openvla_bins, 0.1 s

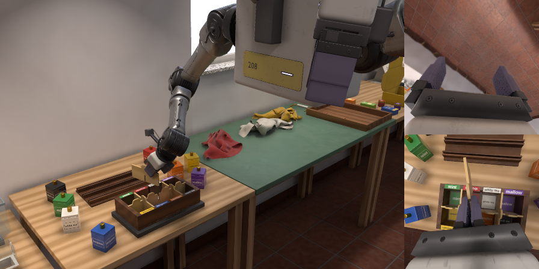R -178 126 1345, -53 58 62, 57 -31 76, 4. L 142 -56 446, -16 95 28, 26 -24 94, 94. Camera 785, 0 -93 -37

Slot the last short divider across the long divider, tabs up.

136 130 123 129 142 132 0 128 128 128 128 128 128 255
